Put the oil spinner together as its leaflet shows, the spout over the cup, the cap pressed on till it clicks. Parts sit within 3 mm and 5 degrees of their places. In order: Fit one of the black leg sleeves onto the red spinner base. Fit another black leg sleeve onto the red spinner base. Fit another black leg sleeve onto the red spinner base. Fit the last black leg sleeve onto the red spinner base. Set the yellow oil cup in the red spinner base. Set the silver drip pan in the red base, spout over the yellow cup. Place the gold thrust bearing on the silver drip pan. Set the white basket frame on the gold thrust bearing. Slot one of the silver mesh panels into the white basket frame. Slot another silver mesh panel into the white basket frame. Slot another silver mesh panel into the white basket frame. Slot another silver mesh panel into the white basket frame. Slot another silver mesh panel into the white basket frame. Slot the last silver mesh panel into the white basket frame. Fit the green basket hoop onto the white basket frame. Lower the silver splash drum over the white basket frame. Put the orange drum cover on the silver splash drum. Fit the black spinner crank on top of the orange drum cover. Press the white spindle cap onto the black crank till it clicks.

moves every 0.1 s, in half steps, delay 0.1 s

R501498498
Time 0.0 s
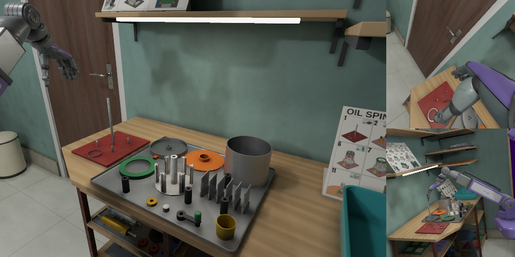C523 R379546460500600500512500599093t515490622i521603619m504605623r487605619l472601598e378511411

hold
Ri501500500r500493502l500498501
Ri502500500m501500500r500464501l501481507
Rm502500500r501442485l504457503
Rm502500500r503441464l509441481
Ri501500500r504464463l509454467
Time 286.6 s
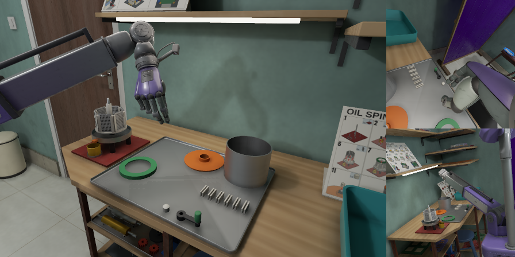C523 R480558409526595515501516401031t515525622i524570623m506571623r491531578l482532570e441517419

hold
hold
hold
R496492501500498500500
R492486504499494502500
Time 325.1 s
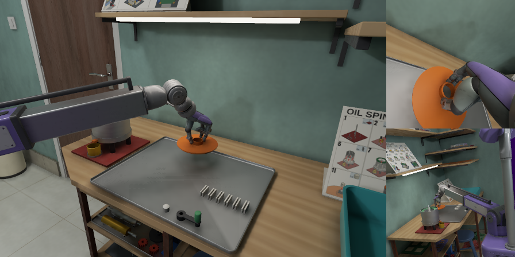C523 R502595453500600500581500559037t515520622i524571623m507572623r492529564l483531556e457548424

R401434527500490500500
R401436527500490500500
R401436527500490500500
R401436527499488502500
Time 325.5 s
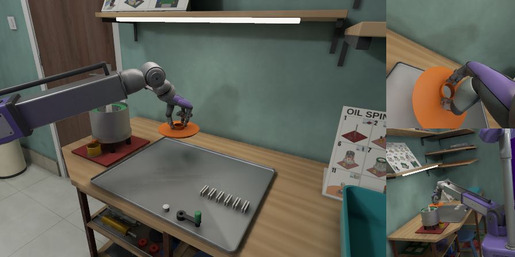C523 R480581459501600500576499565037t515520622i524571623m507572623r492529564l483531556e440537427

R401436527501488503500
R401436527501490503500
R401436527500490500500t503523494m499488496
R401436527500490500500
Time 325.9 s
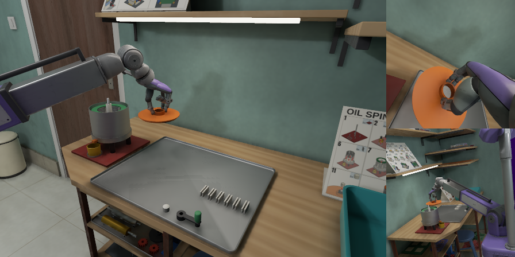C523 R464570464500600501572499569037t515520622i524571623m507572623r492529564l483531556e424527430

R399440528499488502500
R397444527499488502500
R395450526499488502500
R395456526502488501500
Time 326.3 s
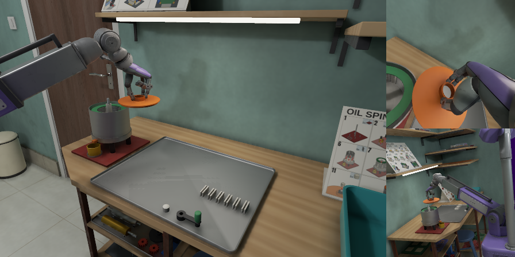C523 R441558470501600500566499575037t516520622i524571623m506572623r492529564l483531556e407519433

R398466525501488503500
R402476525501490503500
R416492521499492502500
R433508516500492500500
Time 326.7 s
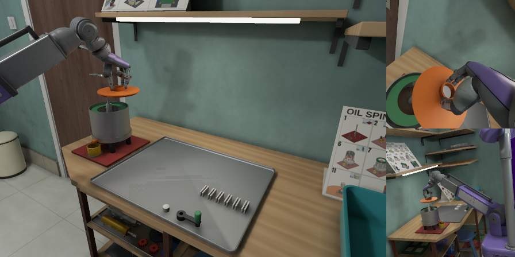C523 R424553475501600501561499579037t516520622i524571623m506572623r492529564l483531556e392515436

R452524510
R470536506
R487542502
R496542501
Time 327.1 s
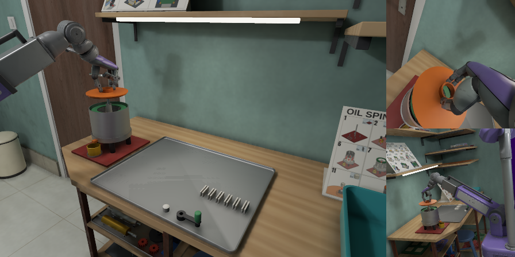C523 R415560477501600500559499581037t516520622i524571623m506572623r492529564l483531556e386521436

R500536500
R501526498
R501514498
hold
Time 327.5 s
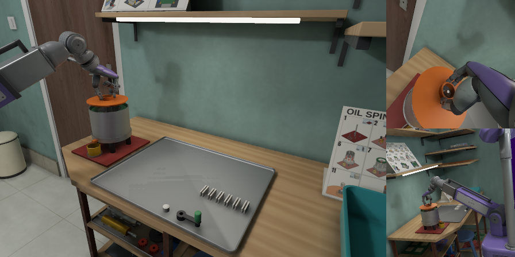C523 R415566477501600500559499581037t516520622i524571623m506572623r492529564l483531556e386526436

hold
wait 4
R501500496
hold
hold
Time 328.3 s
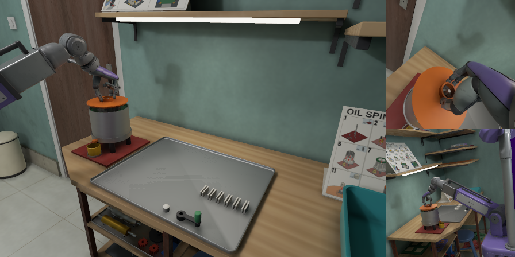C523 R415566477500600500559499581037t516520622i524571623m506572623r492529564l483531556e386527436

hold
R501498498499498502500
R503502499499498504500t501522494
R505506498
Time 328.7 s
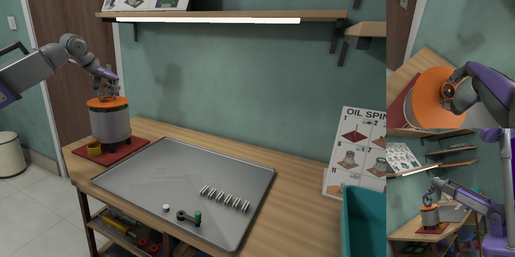C523 R415566477499600500558500582037t516520622i524571623m506572623r492529564l483531556e387527436

R503508497
R501508498
R501508498
R501510498
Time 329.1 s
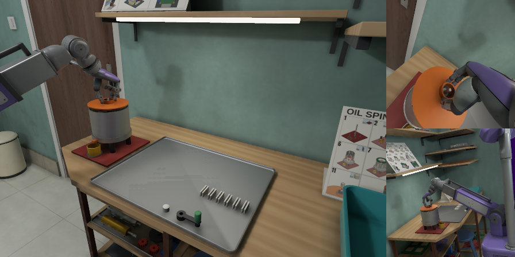C523 R416569477499600500558501582037t515520622i524571623m506572623r492529564l483531556e387528436

R501510498
R499510497
R499508497
R501506498
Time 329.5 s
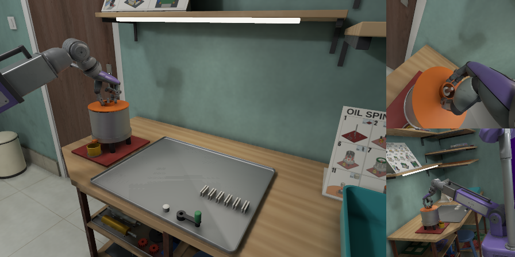C523 R416571477499600500558501582037t515520622i524571623m506572623r492529564l483531556e387530436

hold
hold
hold
R499498497501502503500t501512498i499494499m500494498r500500499
Rt500499500i500499500m500499500r500501500l499500500
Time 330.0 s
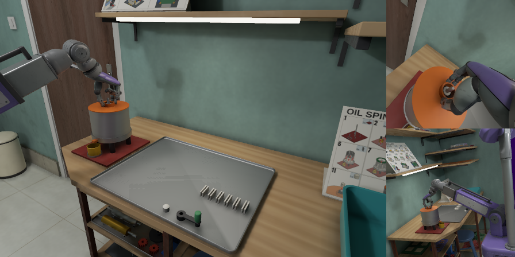C523 R416571477498600500558501581037t515519622i524571623m506572623r492529564l483531556e387531436

R501498498500500500500i500501500m500501500r499500500l499500500
Ri500501500m500501500r500499500l501500500
Rt500501500i500501500m500501500r500499500l501500500
Rt500500499i500501500m500501500
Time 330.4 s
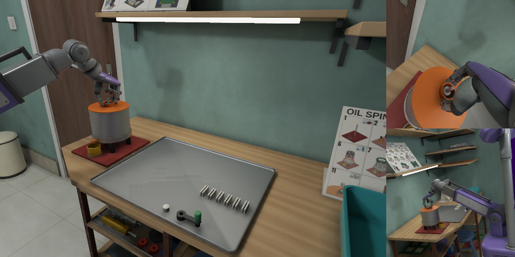C523 R416571477498600500558501581041t515517622i524573623m506574623r492528565l483531556e387531436

R498496499t500496500i500505500m500505500l500500501
R501492498t500494500i500508500m500506500r500500503l500500506
R501480496t500496500m500505500r499502509l500500510
R508468490t500501500r499502507l500500506
R525466473500502500500t500502500l500501508
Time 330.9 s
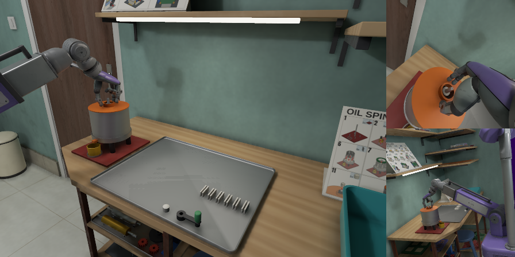C523 R416569477498600500558501581052t515513622i524580623m506580623r492529571l483531563e388528435

R544470454r500501503
R564488434500504500500r500501503l500501506
R576502419500504500500r500501503l500501502
R582516408500504500500l500501502
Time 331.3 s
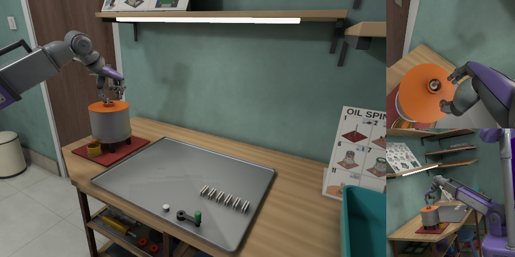C523 R426565467498600500560501580051t515515622i524580623m506580623r492531577l482531569e397525426

R582520408500504500500
R580524407
R577526409499504497500
R575528408499504497500
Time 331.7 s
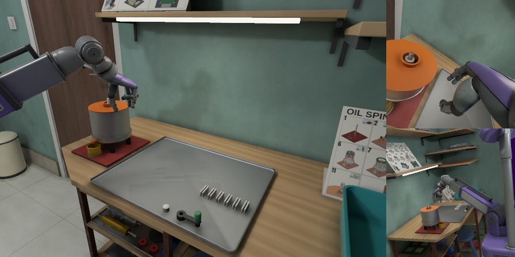C523 R444570447498600501562501579051t515515622i524580623m506580623r492531578l482532570e410529411

R575530408
R576530406
R573530407498504499500
R572530405
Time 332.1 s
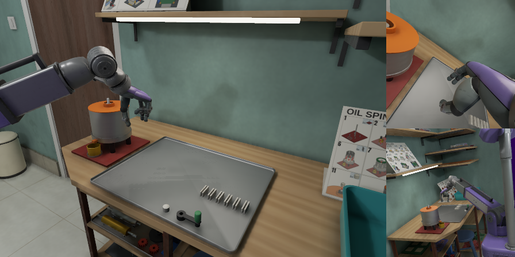C523 R459576428499600501563500578051t515515622i524580623m506580623r492531578l482532570e422534397

R571530407
R572532405499502497500
R572530405
R572530405
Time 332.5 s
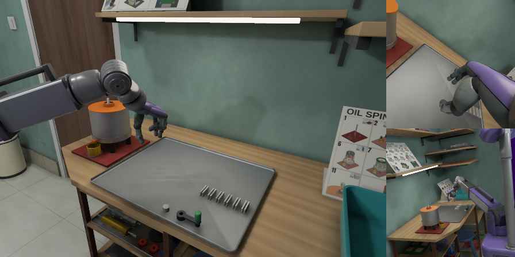C523 R473582410499600500564500577051t515515622i524580623m506580623r492531578l482532570e435539382

R574528405
R573528407
R574526405501502498500
R571528407
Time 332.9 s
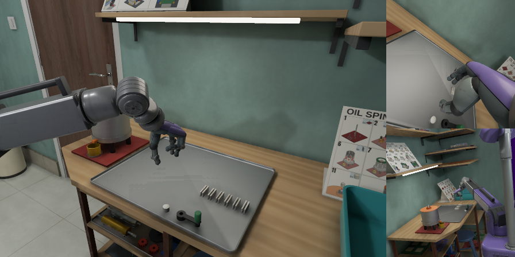C523 R486587393499600500564500577051t515515622i524580623m506580623r492531578l482532570e449544366

R569528408498502499500
R564530416498502499500
R556532426
R541536445
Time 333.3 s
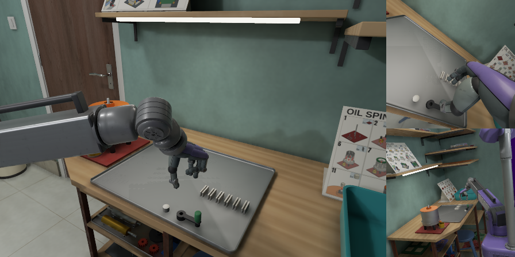C523 R501594374499600501565500576051t515515622i524580623m506580623r492531578l482532570e461549351

R529538461
R516530478
R508520490
R501510498
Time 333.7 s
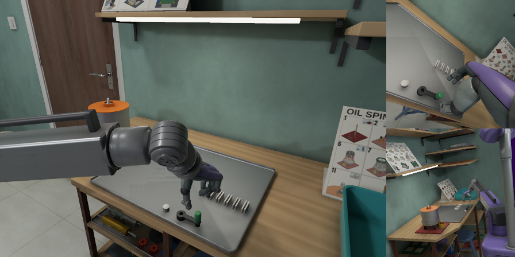C523 R505601369499600501565500576051t515515622i524580623m506580623r492531578l482532570e465554347

R498502499
hold
hold
hold
hold
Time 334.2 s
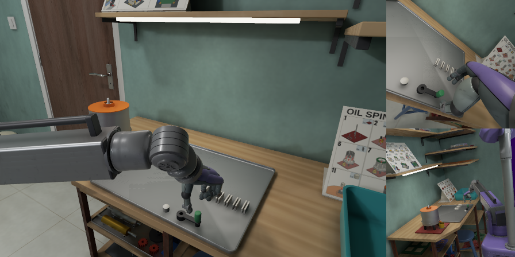C523 R505601368500600500565500576051t515515622i524580623m506580623r492531578l482532570e465555347

hold
R499498504
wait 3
R498506499t500501500i499498500m500498500
R498516499t500504500i499495500m500495500
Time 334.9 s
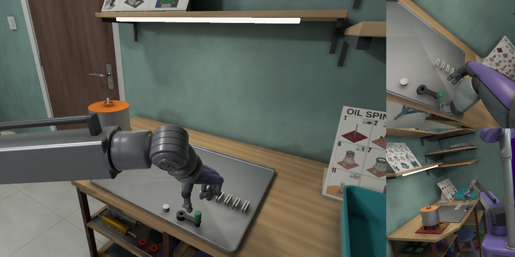C523 R505602369500600500565500576050t515515622i524580623m506580623r492531578l482532570e465555347

R498528499t500508500i500492500m500492500
R500536500499500497500t500510500i500495500m500495500
R500538500i500495500m500495500
R497534501t500499500i500496500
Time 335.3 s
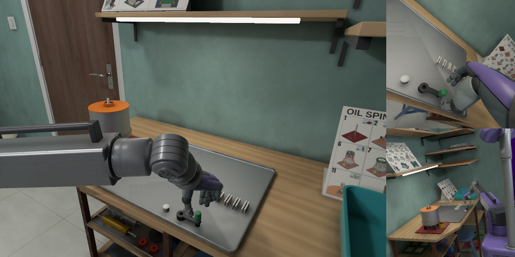C523 R505608369500600500565500576035t515523622i524573623m506573623r492531578l482532570e465561347

R497524501t500504498i500492499m500493499r500499497l501500499
R497514501t500501500i500499500m500499500r499500500l500500501
R500506500t500504500i500498500m500499500r500500499l500500501
Rt501510498i499496499m500496499r500499497l501500498
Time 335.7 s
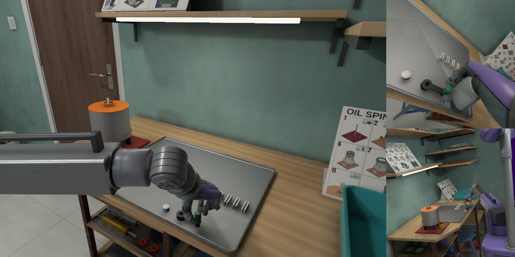C523 R505612369501600500565500576027t515526621i524568623m506568622r491531578l482532570e465564347

R498498499t500499500i500501500m500501500r501500500l500501501
Rr500500501
Rt499495502
Rt500502501i500498500m500497500
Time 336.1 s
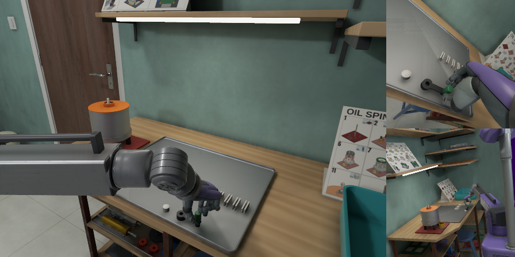C523 R505612369501600500565500576028t515526622i524569623m506569622r492531578l482533570e465564347

Rt500505500i500496500
Rt500506500i500496500m500496500
Rt500505500i500496500m500496500
Rt500504500i500496499m500496500
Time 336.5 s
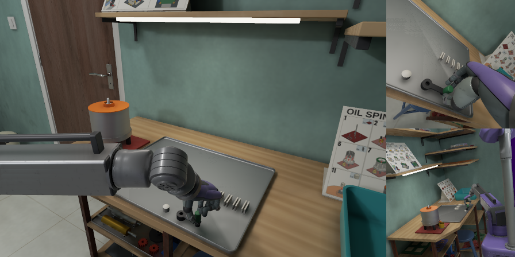C523 R505612369501600500565500576019t515531622i524565623m506565622r491531578l481533570e465564347

Rt500504500i500495499m500496500
Rt500504500m500496500
Rt500500499i500503501m500500501
Rt501507497i499500500m500498499r500500498l501500499
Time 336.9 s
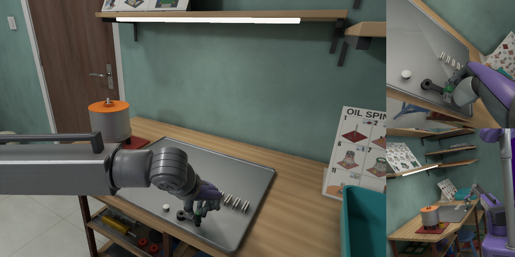C523 R505612369501600500565500576013t515534622i524562623m506561623r491531578l481533570e465564347

Rt501513495i499496499m500494497r500499496l501499496
Rt501511496r500499496l502499496
Ri499495499m500493497r500499496l502499496
R499496502r500499496l502500496
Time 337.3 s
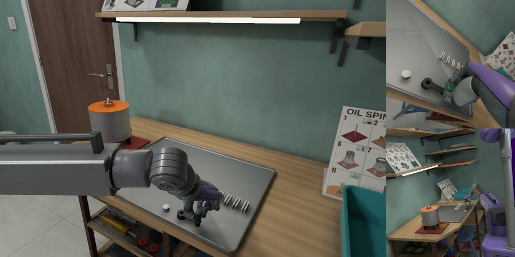C523 R505612369501600500565500576011t516536621i523562623m506561623r492530575l483532566e465564347

R499492502r500499496l501499496
R498482499r500499496l501499496
R498468499t500510497r500499496l500499496
R498462499i500495499r500499496
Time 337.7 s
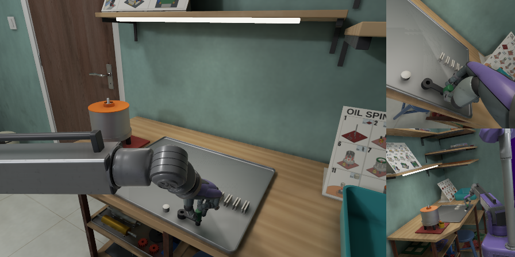C523 R505610369501600500565500576011t516536621i523562623m507561623r492529571l484530561e465562347

R497468501r500499496l500500498
R498478499r500500496l501501498
hold
R500496500
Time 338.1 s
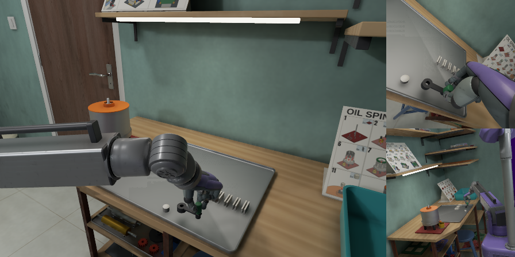C523 R505605369501600500565500576011t516536622i524562623m507561623r492528566l483531557e465558347

Ri499496499r500500497
hold
R497496501
R495490502
R491480507
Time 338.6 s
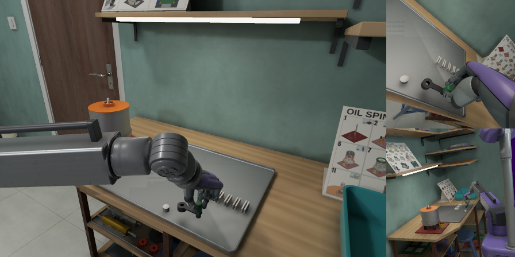C523 R505604369501600500565500576011t516536622i524562623m507561623r492528565l484531557e465557347

R482466521
R470452538
R454446558
R442450573502500501500
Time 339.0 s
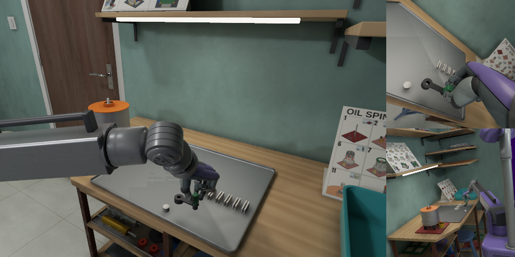C523 R500597375501600500565500576011t516536622i524562623m507561623r492528565l484531557e459551353

R434456583t500512496i499495499m499492497
R431460588t500513494i499494498m499491496
R429460587502498501500t501515494i499493498
R428460589
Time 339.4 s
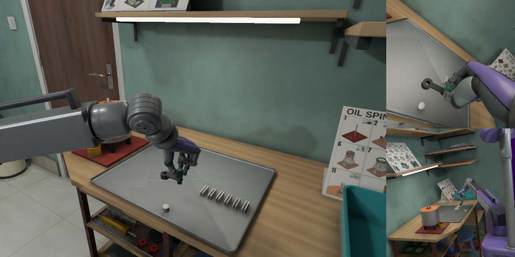C523 R487589392501600500565499576010t516536621i524562622m506561622r492528565l484531557e447544367

R431460588
R431460588
R430458590504498501500
R431458588
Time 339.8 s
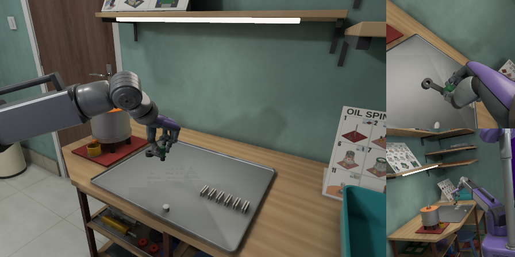C523 R473581410500600501565499576010t516536621i524561622m506560622r492528565l484531557e434538381

R431458586
R431456588
R431454588
R431454588504498501500
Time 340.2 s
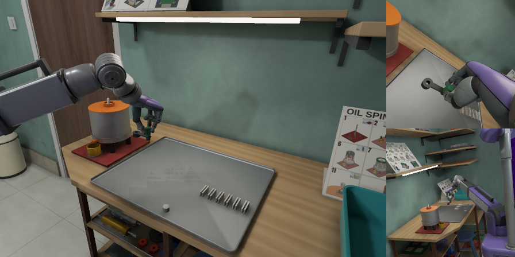C523 R461573425500600502565498576010t516536621i524561622m506560622r492528565l484531557e422532395

R432454584
R434454585
R433452587
R434452585502498501500
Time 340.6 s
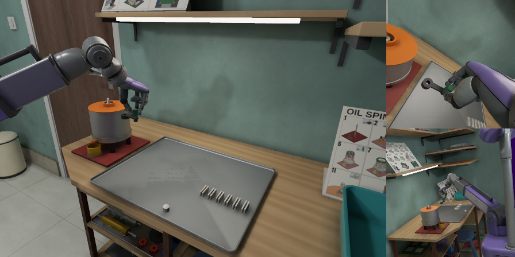C523 R447563444500600503564498577010t516536621i524561622m506560622r492528565l484531557e411525409

R434452583504498501500
R436454579
R440460574t500514495m500491496
R446470568502498501500
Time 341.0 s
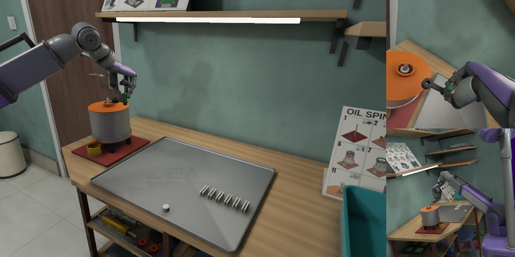C523 R435556458500600504564497577010t516536621i524561622m506560622r492528565l484531557e401517422

R458486553
R469502540
R481510523
R489512513
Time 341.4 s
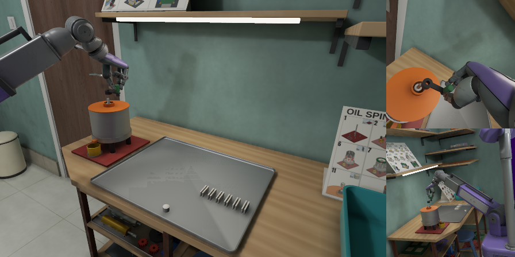C523 R427554469500600504563497578010t516536621i524561622m507560622r492528565l484531557e396517429

R495508502502500501500
hold
hold
R501498498
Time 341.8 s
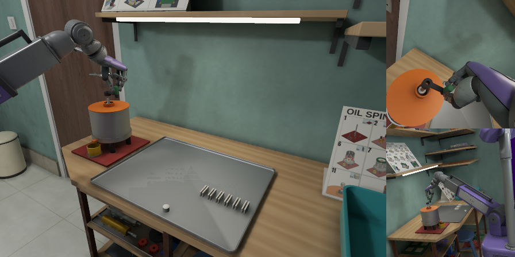C523 R427555470499600505563496578010t515536621i524561622m507560622r492528565l484531557e395518429

hold
hold
hold
R501498496
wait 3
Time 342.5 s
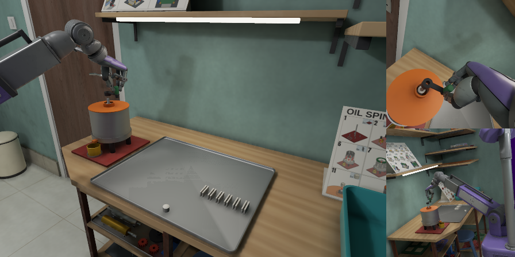C523 R427555470499600505563496578010t515536621i524561622m507560622r492528565l484531557e395518429

R501500498
R500502500498498499500
R500506500496496499500
R498508499
R499510497
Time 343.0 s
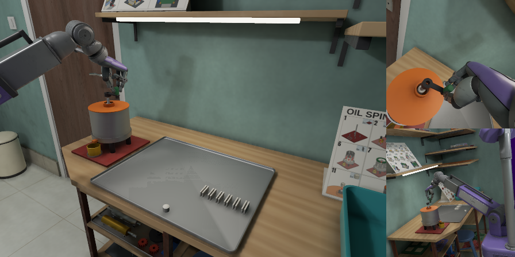C523 R427557470500600503562497579010t515536621i524561622m507560622r492528565l484531557e396519430

R499510497500498500500
R500510500
R500510500
R500510500
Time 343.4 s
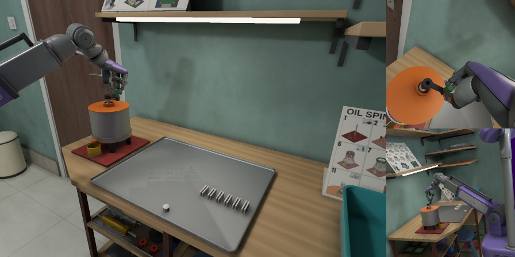C523 R427559470500600503561497579010t515536621i524561622m507560622r492528565l484531557e396521430

R501510498m499490495
R501510498
R499510497
R499510497
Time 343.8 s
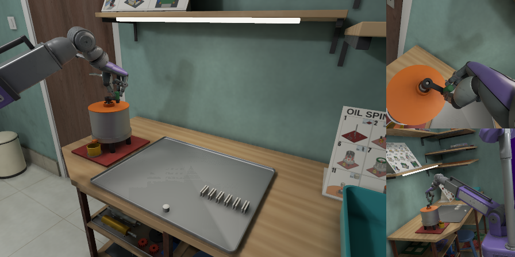C523 R427561470500600503561497579010t515536622i524561622m506560622r492528565l484531557e396523429

R499510497
R501510498
R501508498
R501506498
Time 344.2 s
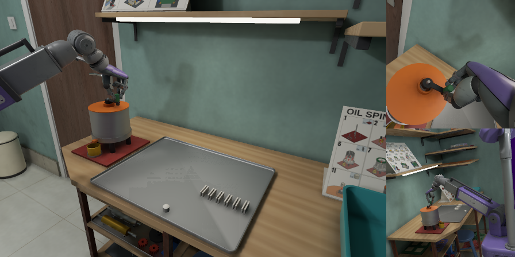C523 R427563470500600503561497579010t515536622i524561622m506560622r492528565l484531557e395525429

hold
hold
R500500500
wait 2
R499498497
Rt500511496i499495499m500493497
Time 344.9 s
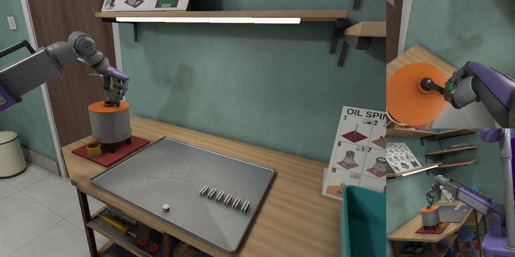C523 R427564470500600503561497579010t515536622i524561622m506560622r492528565l484531557e395525429

Rt500504499i500498500m500498499r500500499
Rt500499500i500501500m500501500r500500501l500500501
Rr499500500l499500500
Rt500499500i500501500r500500499l500500499
